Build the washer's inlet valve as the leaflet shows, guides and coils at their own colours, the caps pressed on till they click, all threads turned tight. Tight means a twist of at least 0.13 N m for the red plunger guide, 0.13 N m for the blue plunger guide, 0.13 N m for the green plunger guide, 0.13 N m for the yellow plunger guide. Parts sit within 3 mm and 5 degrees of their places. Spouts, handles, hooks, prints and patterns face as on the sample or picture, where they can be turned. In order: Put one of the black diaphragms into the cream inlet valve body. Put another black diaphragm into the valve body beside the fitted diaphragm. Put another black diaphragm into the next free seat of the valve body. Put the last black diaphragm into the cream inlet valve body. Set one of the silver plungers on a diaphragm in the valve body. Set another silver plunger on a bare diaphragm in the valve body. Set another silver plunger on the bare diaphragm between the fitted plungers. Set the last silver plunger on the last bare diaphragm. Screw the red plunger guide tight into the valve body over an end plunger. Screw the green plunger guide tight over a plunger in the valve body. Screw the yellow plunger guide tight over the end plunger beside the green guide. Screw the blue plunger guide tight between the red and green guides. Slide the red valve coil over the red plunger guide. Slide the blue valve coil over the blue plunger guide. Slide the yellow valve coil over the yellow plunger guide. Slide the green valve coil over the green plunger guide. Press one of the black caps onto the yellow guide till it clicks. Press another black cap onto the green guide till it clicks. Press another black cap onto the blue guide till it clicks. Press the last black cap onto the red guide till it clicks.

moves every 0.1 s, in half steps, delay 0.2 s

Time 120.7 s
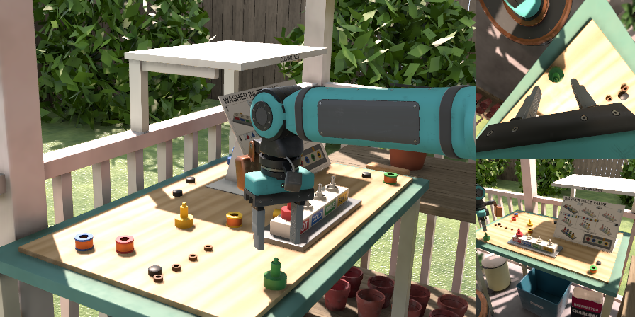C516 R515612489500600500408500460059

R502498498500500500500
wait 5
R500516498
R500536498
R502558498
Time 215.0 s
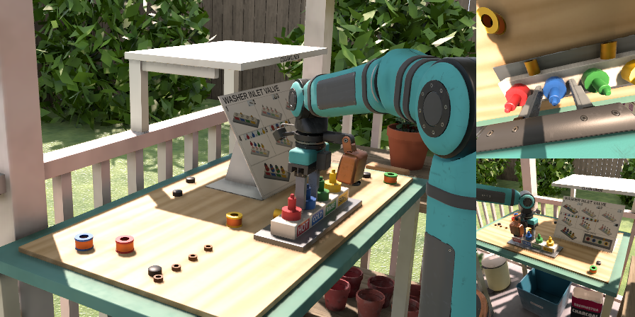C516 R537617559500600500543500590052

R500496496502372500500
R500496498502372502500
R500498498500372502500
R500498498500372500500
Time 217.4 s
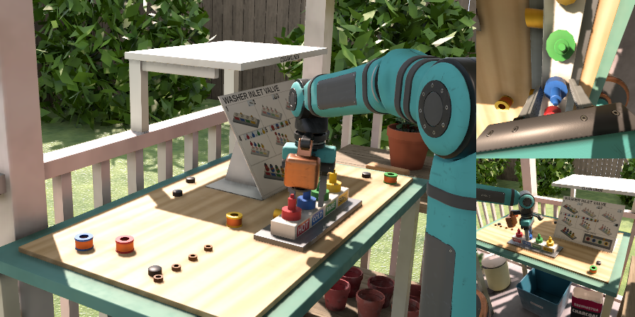C516 R537617559500600500599500486052

hold
hold
R500498498500500500487
hold
hold
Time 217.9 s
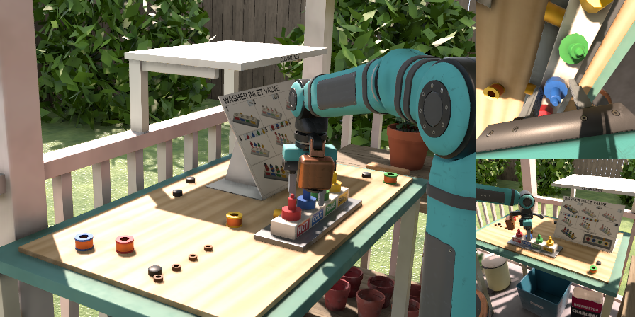C516 R537617559500600500600500503052

R500498498500502500496
hold
hold
R500498498500546500500
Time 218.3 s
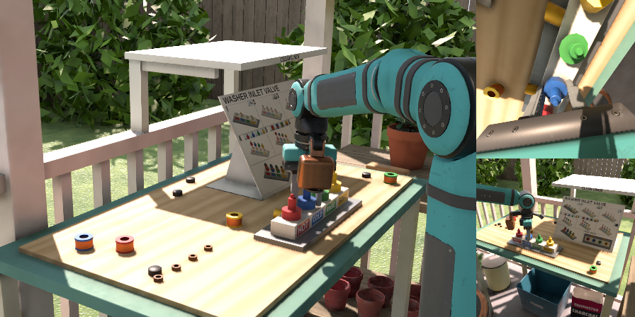C516 R537617559500600500600500503041

R500498498500592500500
R500498498500622500500
R500498498500626500500
R500498498500628500500
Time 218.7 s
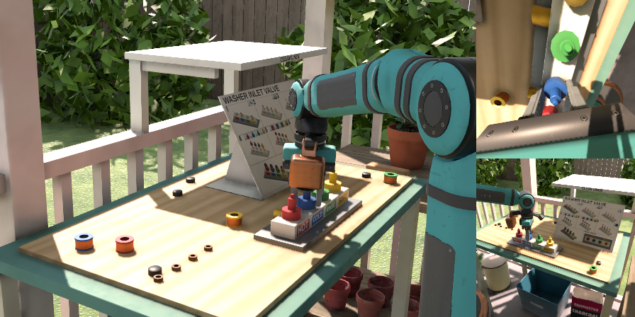C516 R537617559500600500594500466041

R500498498500628500500
R500498498500628500500
R500498498498628500500
R498498500498628500500
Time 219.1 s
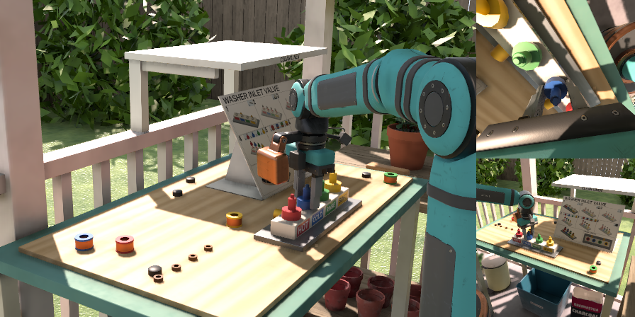C516 R537617559500600500548500412041

R498498500498628500500
R498498500498628500500
R498498500500630500500
R500498500500630500500
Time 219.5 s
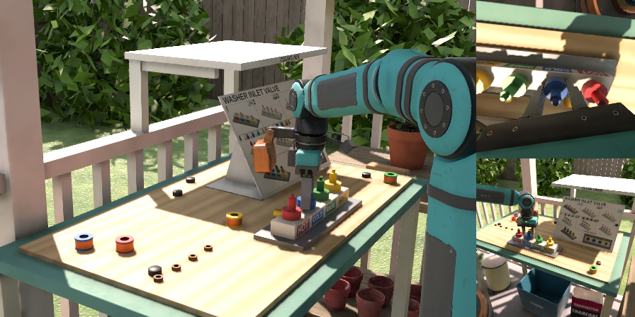C516 R537617559500600500467500406041

R500498500500628500500
R500498502500628500500
R500498502500628500500
R500498502502628500500
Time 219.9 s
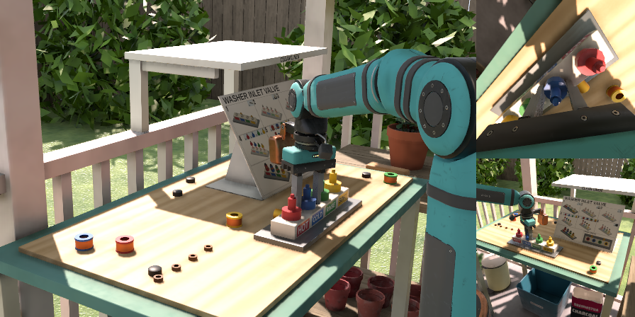C516 R537617559500600500404500472041

R500498502502628500500
R500498502502628498500
R502498502502628498500
R502498500502628498500
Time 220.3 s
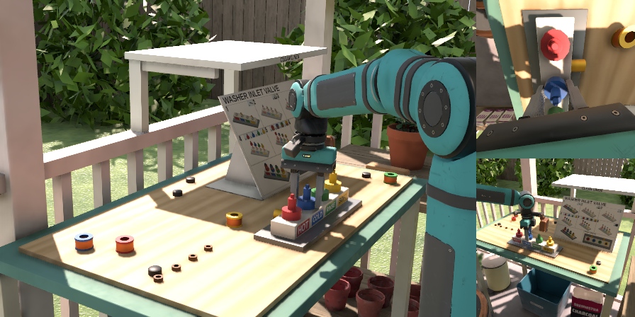C516 R537617559500600499415500552041

R502498500500628498500
R502498500500628498500
R502498500500628498500
R502496500500628498500
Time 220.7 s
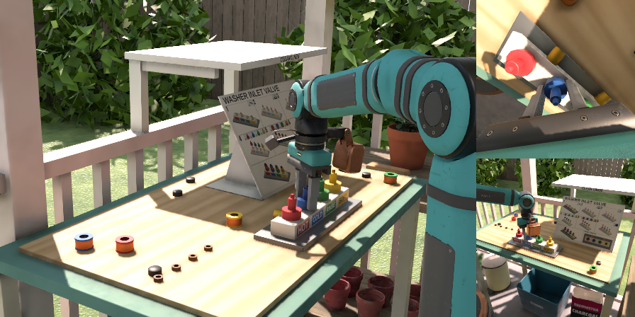C516 R537617559499600500472500596041

R502496500500628498500
R502496500500628498500
R502496498500620500500
R502496498500582500500
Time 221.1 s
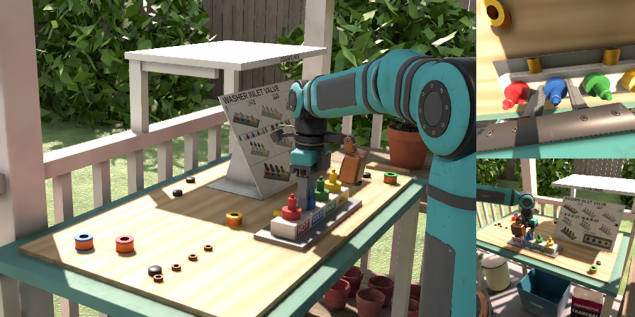C516 R537618559500600500552500585041

R502496498500540500500
hold
hold
hold
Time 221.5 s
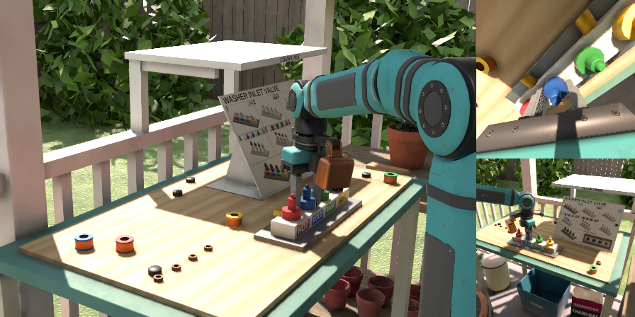C516 R537618559500600500590500543041

R502496498500498500511
hold
hold
hold
